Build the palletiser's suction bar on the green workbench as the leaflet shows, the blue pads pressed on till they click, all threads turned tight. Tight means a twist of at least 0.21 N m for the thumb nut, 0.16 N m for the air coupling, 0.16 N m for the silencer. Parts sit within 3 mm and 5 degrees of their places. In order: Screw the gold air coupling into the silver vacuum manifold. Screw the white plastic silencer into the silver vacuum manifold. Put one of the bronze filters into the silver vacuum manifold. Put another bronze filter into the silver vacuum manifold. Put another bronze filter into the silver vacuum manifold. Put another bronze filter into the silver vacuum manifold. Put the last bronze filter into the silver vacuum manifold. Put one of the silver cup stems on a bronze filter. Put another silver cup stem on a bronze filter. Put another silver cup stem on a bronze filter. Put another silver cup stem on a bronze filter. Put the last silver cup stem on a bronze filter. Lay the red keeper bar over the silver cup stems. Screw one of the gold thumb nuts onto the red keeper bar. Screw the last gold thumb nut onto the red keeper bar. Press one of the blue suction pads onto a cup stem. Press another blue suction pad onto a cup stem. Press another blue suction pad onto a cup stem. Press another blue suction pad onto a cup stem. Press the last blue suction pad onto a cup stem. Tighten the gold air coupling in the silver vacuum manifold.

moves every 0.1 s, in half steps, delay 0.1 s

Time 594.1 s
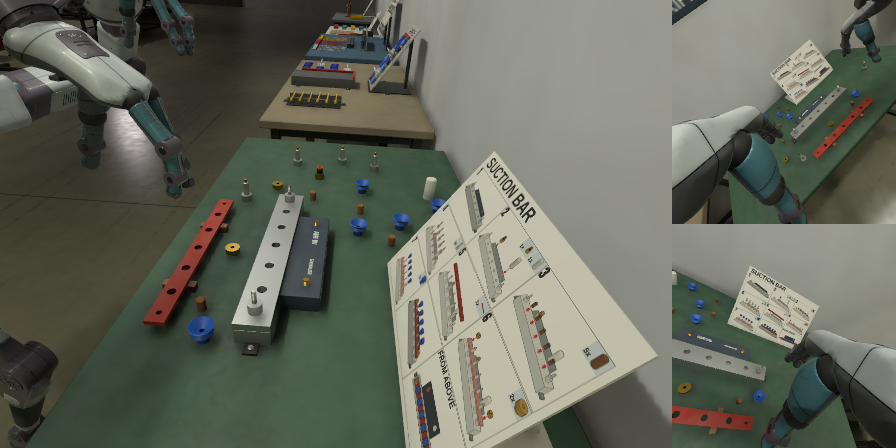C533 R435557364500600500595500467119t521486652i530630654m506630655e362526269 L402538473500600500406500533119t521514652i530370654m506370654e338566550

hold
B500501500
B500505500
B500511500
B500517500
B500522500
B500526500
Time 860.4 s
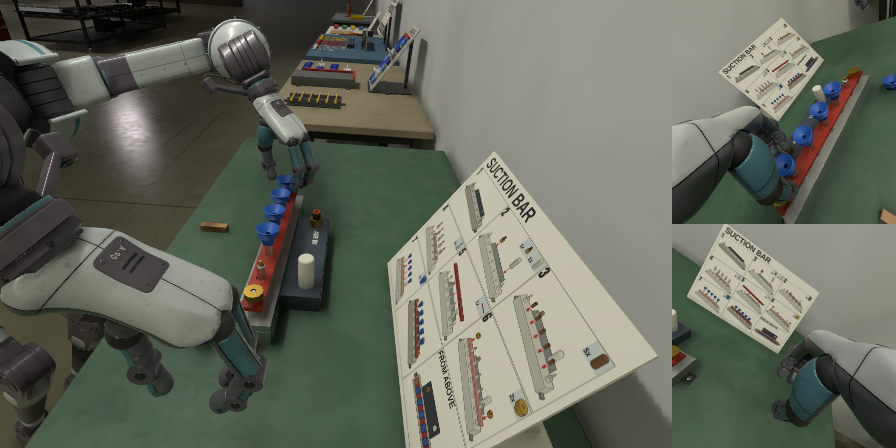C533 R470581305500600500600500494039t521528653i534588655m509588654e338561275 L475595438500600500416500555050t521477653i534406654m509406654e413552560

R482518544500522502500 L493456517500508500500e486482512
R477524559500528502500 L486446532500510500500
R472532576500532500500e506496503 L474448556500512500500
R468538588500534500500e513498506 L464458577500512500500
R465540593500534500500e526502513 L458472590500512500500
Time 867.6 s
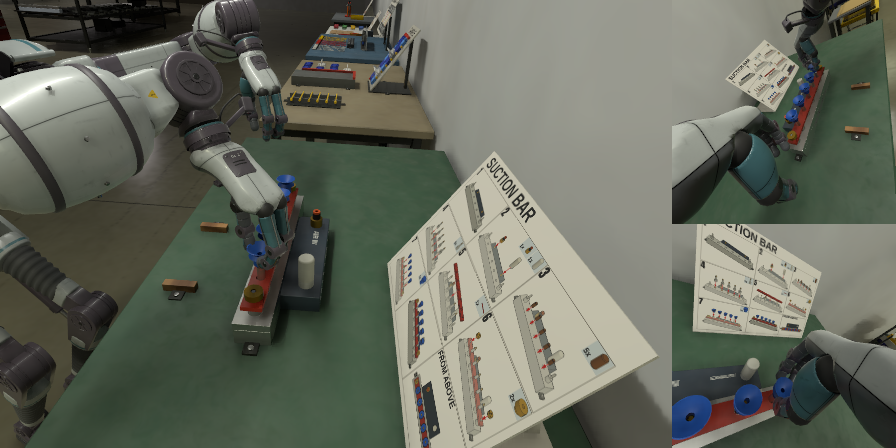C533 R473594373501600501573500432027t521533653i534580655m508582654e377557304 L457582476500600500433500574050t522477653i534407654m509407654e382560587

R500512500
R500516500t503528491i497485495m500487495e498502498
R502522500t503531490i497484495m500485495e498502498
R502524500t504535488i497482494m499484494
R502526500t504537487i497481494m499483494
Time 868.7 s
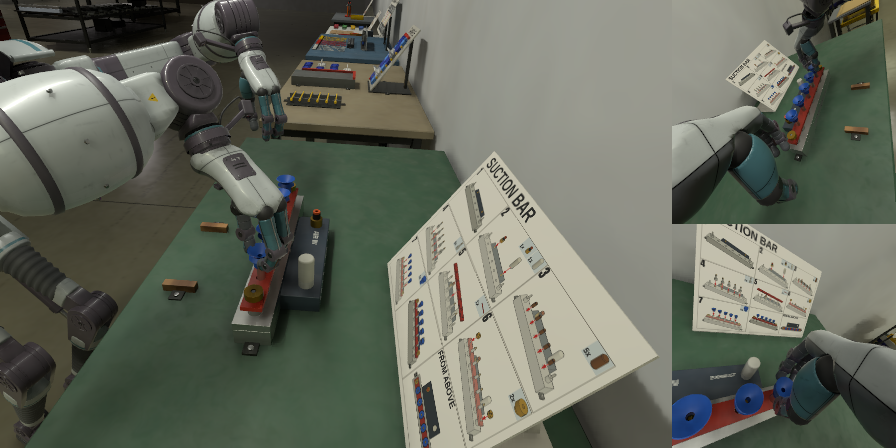C533 R473595373501600501573500432029t521532653i534580655m508583654e376557304 L456582476500600500433500574050t522477653i534407654m509407654e383561587

R500498500t500501500i500501500m500501500
R500496500t500500499i500501500m500501500
R500494500t500496500i500505500m500505500
Rt501491500i499512500m500510500
R500496500t501489500i499512499m500511500
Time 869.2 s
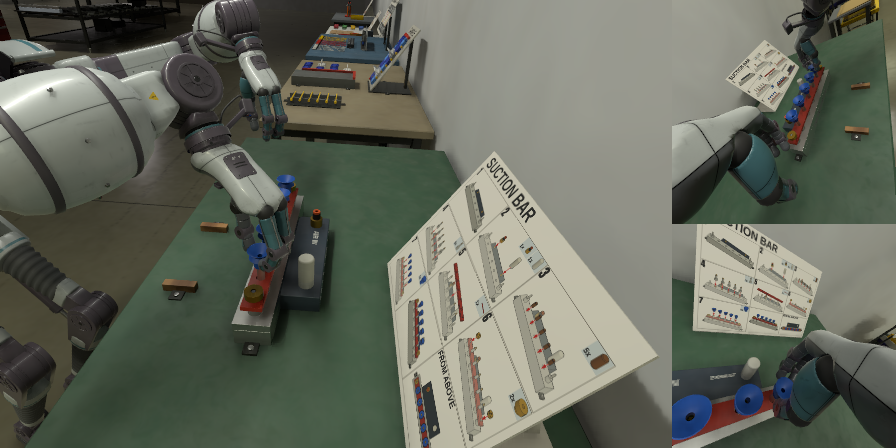C533 R473594373501600501573500432038t521528653i534586655m508589654e376556304 L457582476500600500433500574050t522477653i534407654m509407654e383561587

Rt501494501i500508500m500506501
Rt500498500i500502500m501500500
hold
R500500500t500501500
R500490498500498500500
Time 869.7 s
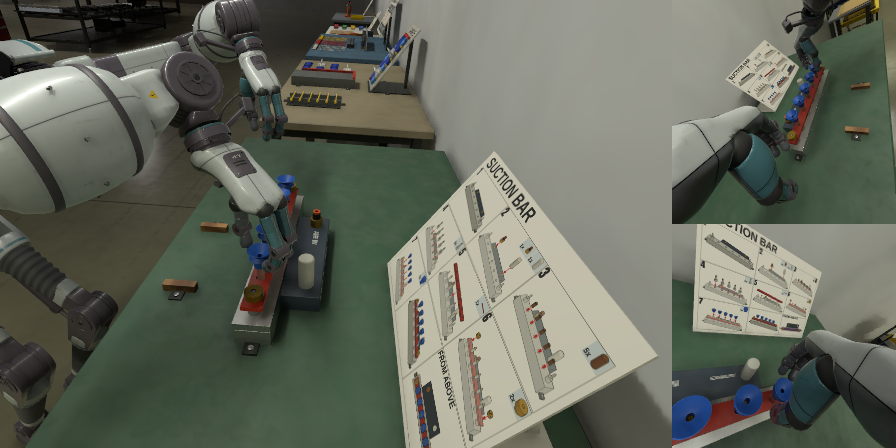C533 R473593373501600501573500432050t521523653i534593655m509593654e376556304 L457582476500600500433500574050t522477653i534407654m509407654e383561587

R499476494500494500500
R500464480500490500500
R499458461500486500500
R498460441500484500500e460484463
R497466424500484500500e451488455
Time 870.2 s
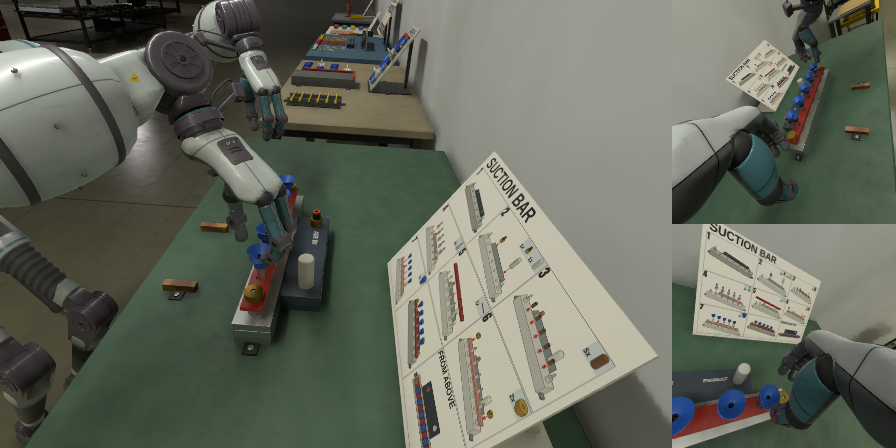C533 R472585365501600501580500440050t521523653i534593655m509593654e371553299 L457582476500600500433500574050t522477653i534407654m509407654e382560587

R497474414500484500500e447498452
R495484412500484500500e445506452
R496490416500486500500e450506459
R497494422500486500500e454506463
R499498437500484500500
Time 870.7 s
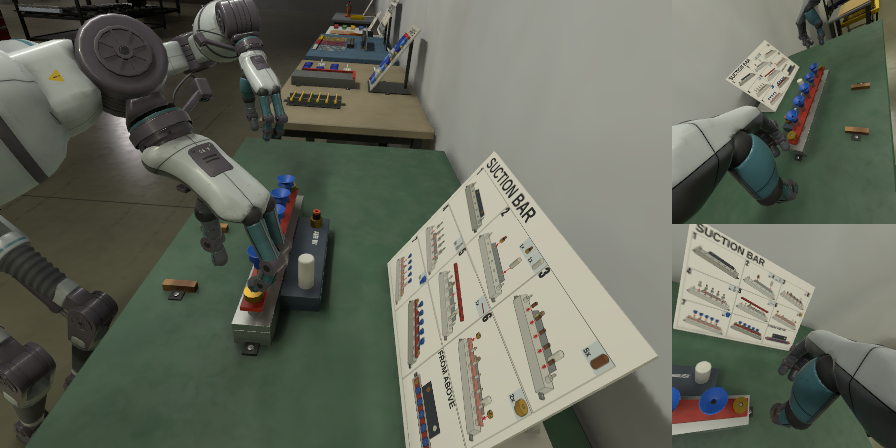C533 R471580343500600501588500452050t521523653i534593655m509593654e358554288 L457582476500600500433500574050t522477653i534407654m509407654e382560587

R499500449498484500500
R500498465498488500500
R500500480500492500500
R499500492500496500500
R498502498500498500500
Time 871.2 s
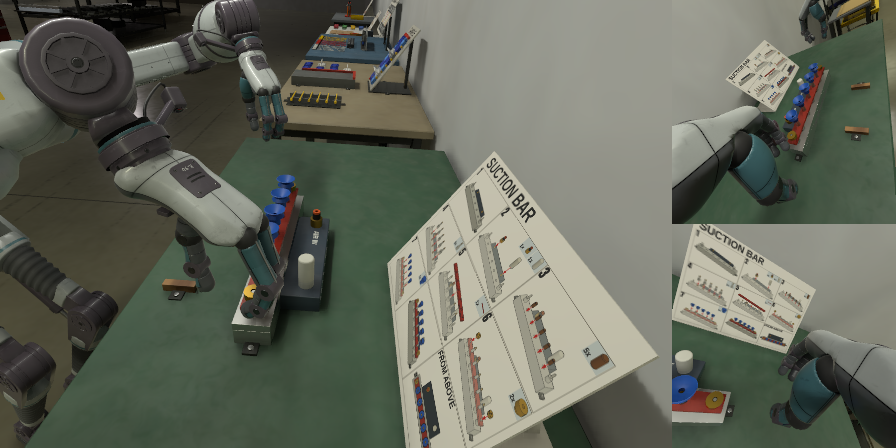C533 R471580335500600500592500461050t521523653i534593655m509593654e352556284 L457582476500600500433500574050t522477653i534407654m509407654e383561587

hold
hold
L513504494500502500500t500499500i500501500m500501500
L530508489500506500500t500496500i500504500m500505500
L550512478500508500500i500504500
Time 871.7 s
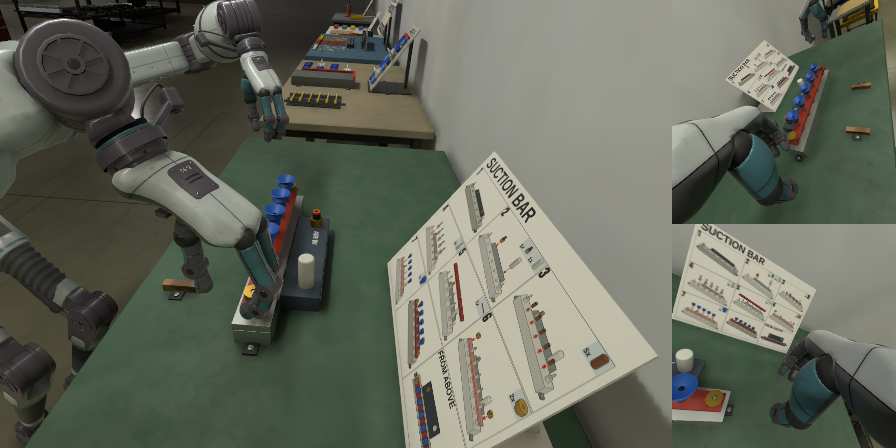C533 R471580335500600500592500461050t521523653i534593655m509593654e352556284 L459583475500600500434500575048t522476653i534408654m509408654e385560586

L565516467500508500500t500501500i500501500m500500501e549484466
L576518446500510500500t500492499i500503500m500503499e563478454
L583520433500510500500t499500500i500501500m500501500e573478442
R500500498 L581524421500510500500t500497500m500503499e577482434
L576526414500510498500t501489498i499506499m500506499e578488426
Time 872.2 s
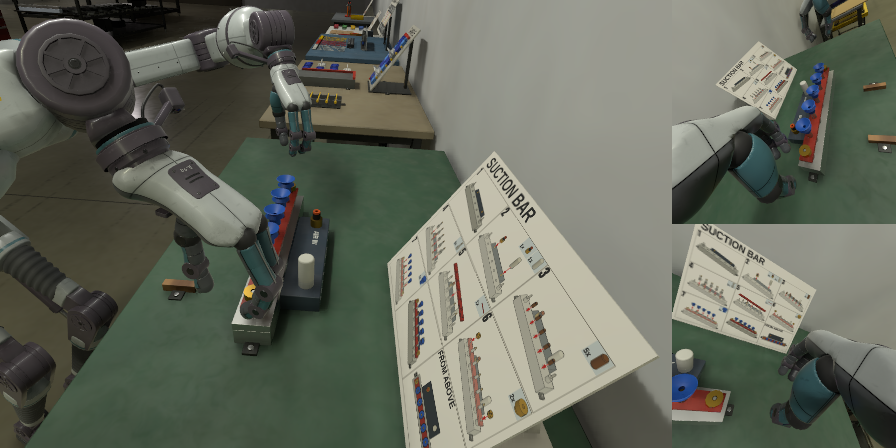C533 R471580335500600500592500461050t521523653i534593655m509593654e352556284 L479588461499600501441499581040t521472653i534411654m509412654e402555572

L565528408498510498500t500498500i500501500m500501500e572490425
L555532406498510498500t500502501m500498501
L542536410498508498500t499507501
L529540416500508498500
L514538431500510498500i500499500
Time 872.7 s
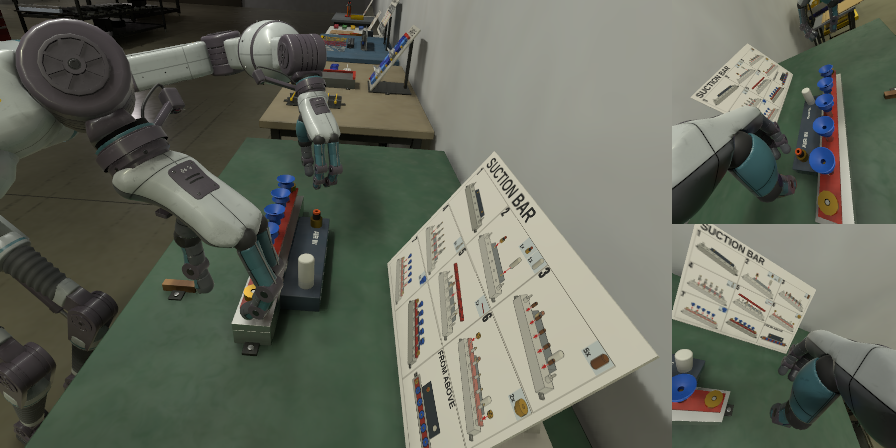C533 R471580335500600500592500461050t521523653i534593655m509593654e352556284 L492597437498600501448498586039t521472653i534413654m509412655e419555553

L503534448498510498500e524506466
L495526469498508498500
L495518483498506498500
L495510493
hold
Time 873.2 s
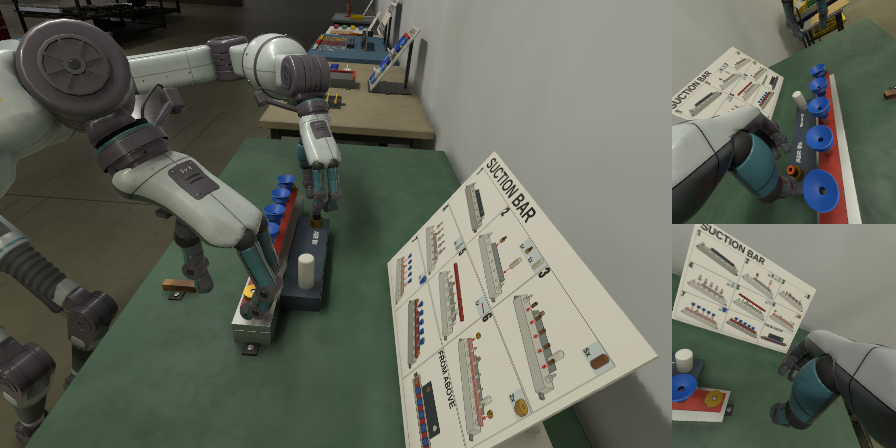C533 R471580335500600500592500461050t521523653i534593655m509593654e352555284 L492603429500600501454499589040t521472653i534412654m509411655e423556547

hold
L500500500
L500504500t500499500i500501500m500502499
L502524500t500495500i500504500m500506499
L504544501m500505500
L502548500i500504500m500504500
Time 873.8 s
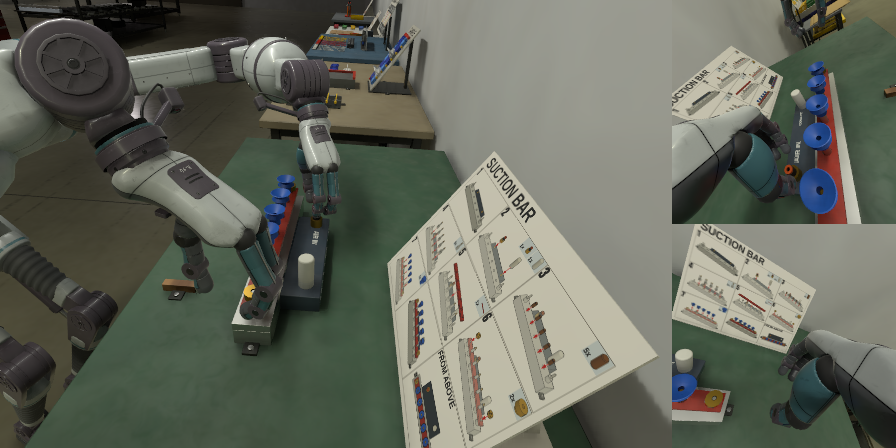C533 R471580335500600500592500461050t521523653i534593655m509593654e352555284 L493607429500600500454500589033t521469653i534415654m509416654e423559548

L502538500t500497500i500504500m500504500e500508502
L500524502t500497500i500504500m500505500
L500512500t500497500i500504500
L500508500t500496500i500504500m500504500
Lt500499500i500504500m500505500
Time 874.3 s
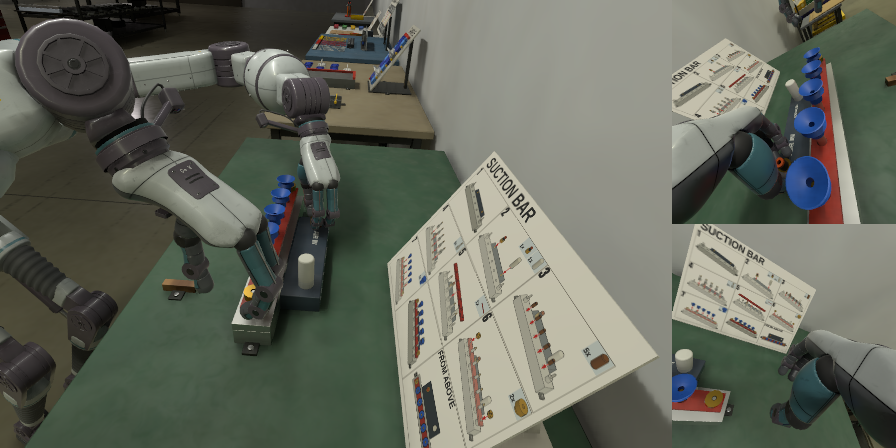C533 R471580335500600500592500461050t521523653i534593655m509593654e352555284 L493614429500600500454500589024t521465653i534421654m509422654e423560548

L500502500t500501500i500504500
Li500504500m500501500
Li500504500m500499500
Li500505500
Lt500495499i500501499m500503499
Lt501486497i499505498m500507497
Lt501485496m499508497
Lt501485496i498507498
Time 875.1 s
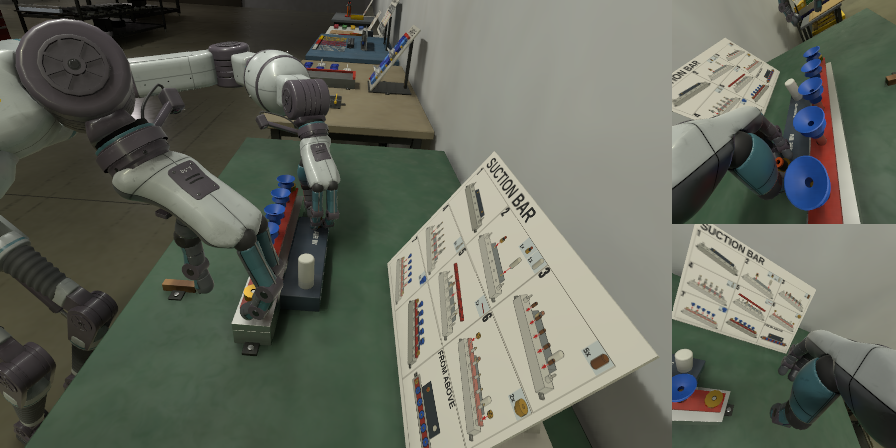C533 R471580335500600500592500461050t521523653i534593655m509593654e352555284 L493614429500600500454500589018t521464653i534426654m509425654e423560548

L500498500500504500500t501485496m499508497
L500498500500516500500t501485496i498508497m500508497
L500498500500526500500
L500498500500528500500
L498498498500524500500
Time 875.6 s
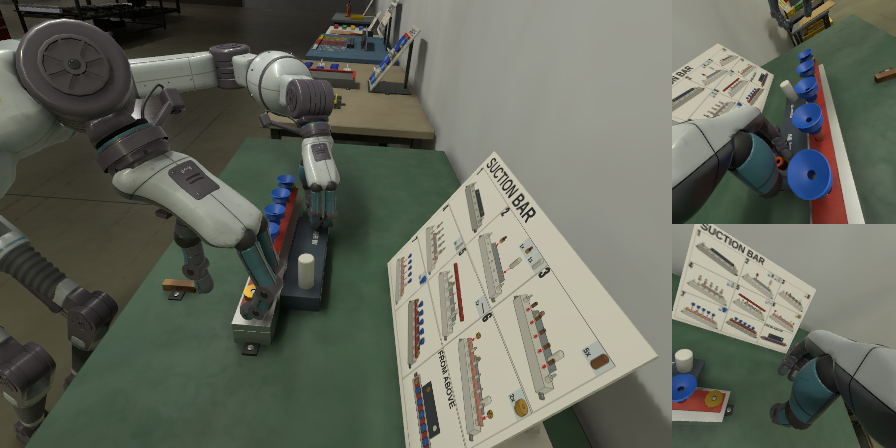C533 R471580335500600500592500461050t521523653i534593655m509593654e352555284 L493614429500600500466500594017t523463653i533425654m509426654e424562547

L498498498500514500500t499482495i499510497m500508497
Lt498479494i499511497m500508497
Lt498477493i498512496m500509496
hold
L498500500500502502500t497477493
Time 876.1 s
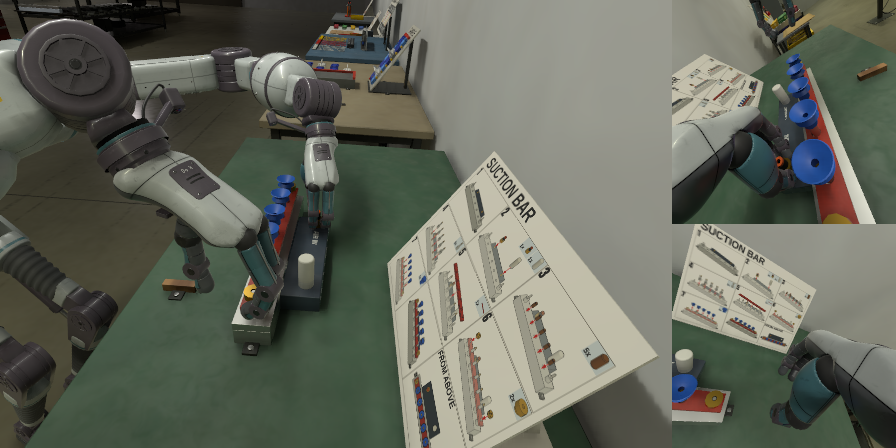C533 R471580335500600500592500461050t521523653i534593655m509593654e352555284 L493614429500600501474500596016t524463653i533426654m509426654e424563546

L498498500500508502500
L498498500500514500500
L498500498500516500500
L496498497500514500500e506498491
L498498500500510500500
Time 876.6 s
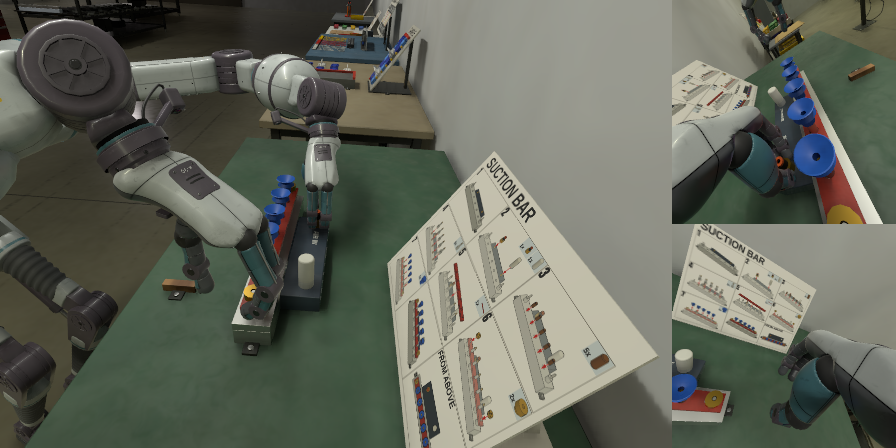C533 R471580335500600500592500461050t521523653i534593655m509593654e352556284 L493614429500600500483500599016t524463653i533426654m509426654e425564544

Lt495478492
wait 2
Lt496483495i499509497m500507497
Lt498494499i500503499m500502499
L498496500t500501500i500499500m500499500
hold
L498496500t500501500i500499500
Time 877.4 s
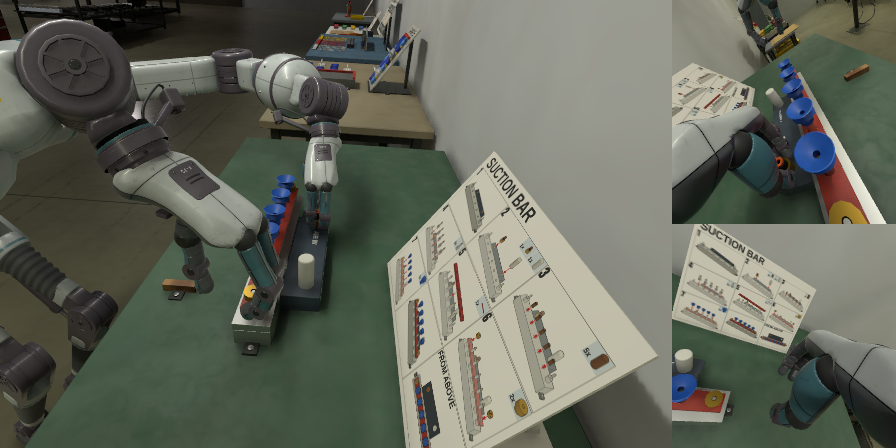C533 R471580335500600500592500461050t521523653i534593655m509593654e352556284 L493614429500600500485500599019t525465653i533424655m509425654e426564544

L500496502i500499500m500500499
Lt500502500i500497500m500498500
Lt499506500i500492500m500491500
Lt498509500i500489500m500486500
L500500500t498506500
